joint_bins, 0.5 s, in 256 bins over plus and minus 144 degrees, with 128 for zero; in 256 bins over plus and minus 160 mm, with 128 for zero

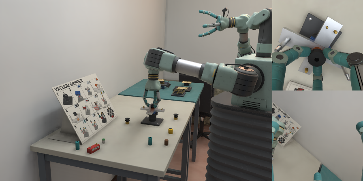R joints 88 59 -18 130 -124 90 -84, 424 -219 561, 82 57 -7, 58 -81 12, 142, tips 0 -82 147, 71 41 147, -71 41 147. L joints 102 16 -109 78 -102 92 -161, 563 70 106, -1 0 -100, -98 22 1, 25, tips 0 19 146, 20 -10 146, -18 -10 146. Torso joints 363. Base. Camera -241 1242 538, 60 -76 -24, -78 -62 1

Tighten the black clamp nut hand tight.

128 128 128 128 128 128 128 255 128 128 128 128 128 128 128 128 128 128 128 128 128 128 128 128 66 129 143 133 144 119 134 111 119 135 128 128 128 128
